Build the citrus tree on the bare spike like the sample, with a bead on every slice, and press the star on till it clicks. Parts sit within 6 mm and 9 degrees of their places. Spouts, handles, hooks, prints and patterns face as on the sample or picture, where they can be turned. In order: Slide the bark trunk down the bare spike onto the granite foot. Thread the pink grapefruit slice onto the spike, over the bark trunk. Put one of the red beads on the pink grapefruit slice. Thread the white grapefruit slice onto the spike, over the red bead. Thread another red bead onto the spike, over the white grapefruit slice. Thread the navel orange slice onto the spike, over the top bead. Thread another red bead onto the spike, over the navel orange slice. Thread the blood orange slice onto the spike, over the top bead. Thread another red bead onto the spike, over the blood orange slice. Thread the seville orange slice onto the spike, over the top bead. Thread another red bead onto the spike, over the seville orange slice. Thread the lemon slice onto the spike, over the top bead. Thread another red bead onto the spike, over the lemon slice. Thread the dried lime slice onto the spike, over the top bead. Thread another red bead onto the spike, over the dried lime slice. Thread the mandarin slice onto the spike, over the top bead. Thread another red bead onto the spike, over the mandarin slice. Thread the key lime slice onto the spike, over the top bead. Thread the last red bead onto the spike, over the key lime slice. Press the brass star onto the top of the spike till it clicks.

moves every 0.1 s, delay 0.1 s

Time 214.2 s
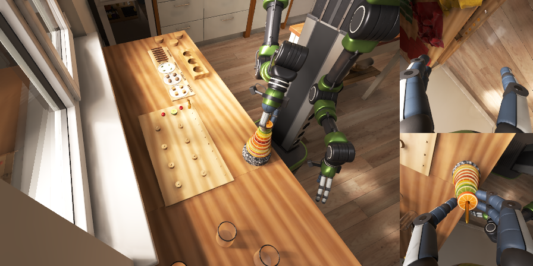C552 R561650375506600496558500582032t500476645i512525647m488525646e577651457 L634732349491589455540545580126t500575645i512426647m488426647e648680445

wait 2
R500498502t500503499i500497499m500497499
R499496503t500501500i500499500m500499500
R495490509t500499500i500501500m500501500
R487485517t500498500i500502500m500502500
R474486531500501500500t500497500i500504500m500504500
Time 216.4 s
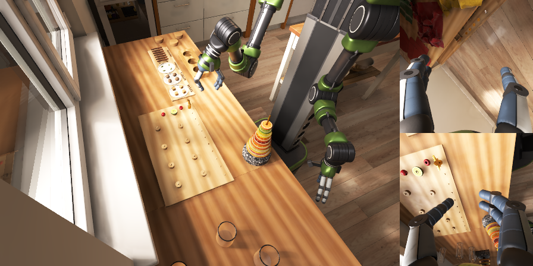C552 R510658436503600494598498522047t500468645i512531647m488531646e558668487 L634732349491589455540545580126t500575645i512426647m488426647e648680445

R454514560501527500500
R454515560501527500500
R453514560501527500500
R453514560501527500500
R453514560501527500500
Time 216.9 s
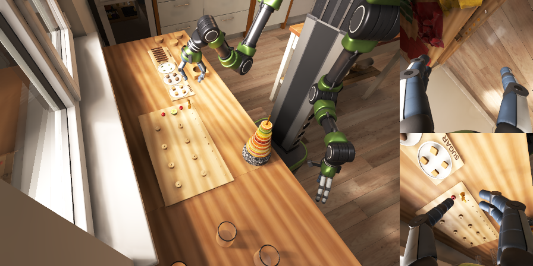C552 R491663458502600494599497486047t500468645i512531647m488531646e553670497 L634732349491589455540545580126t500575645i512426647m488426647e648680445

R453514560501526501500
R453514559501526501500
R453514559501526501500
R454514559501527500500
R454514559501527500500
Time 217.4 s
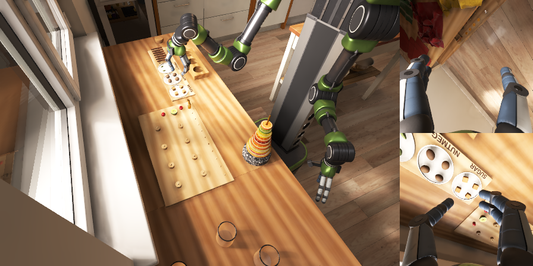C552 R473669481500600494588497453047t500468645i512531647m488531646e547669505 L634732349491589455540545580126t500575645i512426647m488426647e648680445

R456514557501526500500
R459513554501524500500
R464511547501521500500
R470508540501517500500
R477506530501513500500
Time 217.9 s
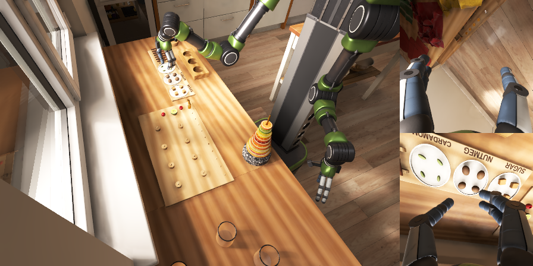C552 R456674502499600495568497426047t500468645i512531647m488531646e537666511 L634732349491589455540545580126t500575645i512426647m488426647e648680445

R484504522501510501500
R491503513
R496501507
hold
hold
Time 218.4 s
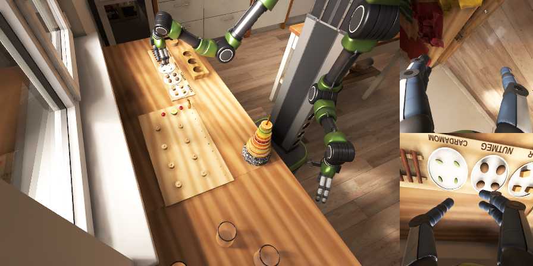C552 R449677510498600496557498418047t500468645i512531647m488531646e533663514 L634732349491589455540545580126t500575645i512426647m488426647e648680445

hold
hold
hold
R501499499
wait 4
B500503500
B502511500
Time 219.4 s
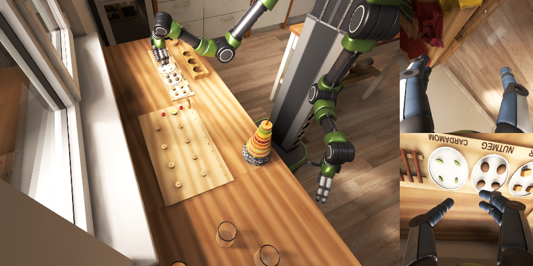C552 R449677510498600497557498418047t500468645i512531647m488531646e533663514 L634732349491589455540545580126t500575645i512426647m488426647e648680445

R502499499 B504523501
B505535501
B507546501
B508555501
B509561502
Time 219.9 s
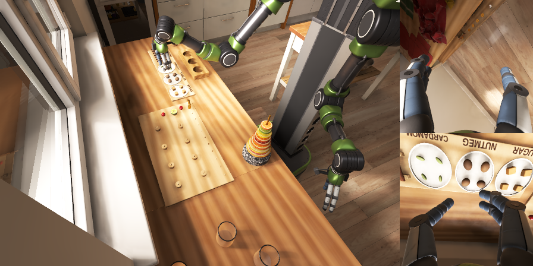C552 R454677498498600496558498418047t500468645i512531647m488531646e539663501 L640732337492589455540545580126t500575645i512426647m488426647e653680433

B510565502
B510567502
B510568502
B510565502
B509560501
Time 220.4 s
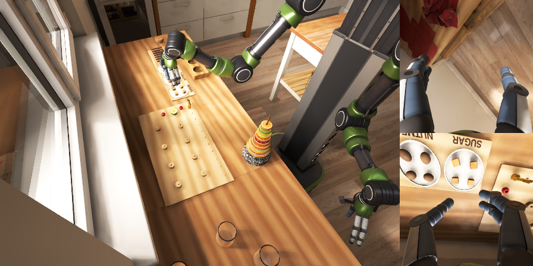C552 R468677465498600496558498419047t500468645i512531647m488531646e552663469 L654732306492589455540545580126t500575645i512426647m488426647e667680402

B508552501
B506543501
B505532501
B503521501
hold
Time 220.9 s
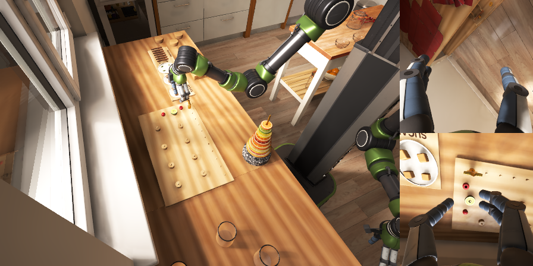C552 R478676440498600497558499419047t500468645i512531647m488531646e562663445 L665732282492589455539544581126t500575645i512426647m488426647e677680379

hold
hold
R500500502
hold
hold
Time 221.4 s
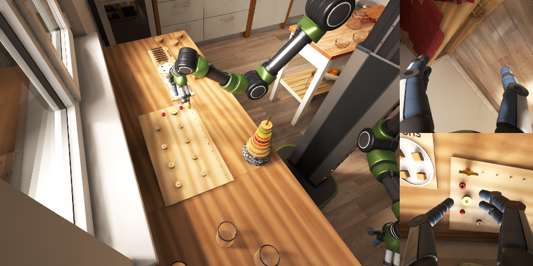C552 R479677439498600496558498419047t500468645i512531647m488531646e563663443 L666731281492589455539545580126t500575645i512426647m488426647e678680377

hold
hold
hold
R500509504t500504500i500496500m500496500
R499517507500501500500t500505500i500495500m500495500
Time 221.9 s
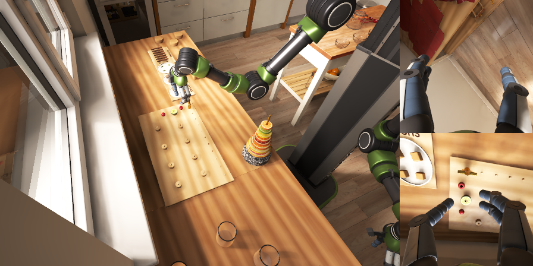C552 R479677438498600496559498419046t500468645i512531647m488531646e563663443 L666732281492589455539545580126t500575645i512426647m488426647e678680376

R499525509t500502500i500499500m500499500
R499526510t500504499i500497499m500497499
R499523508500501500500t500502500i500498500m500499500
R500518507t500503500i500497500m500498500
R500511504t500503500i500497500m500497500
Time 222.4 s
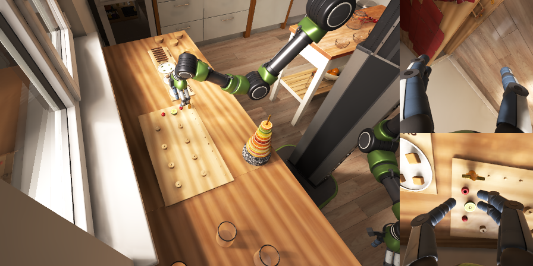C552 R478685441498600496558498418037t500473645i512527646m488527646e566665445 L666732281492589455539545580126t500575645i512426647m488426647e678680376

Rt500499500i500499500m500499500
Rt500499500i500501500
Ri500501500
R501499501
hold
hold
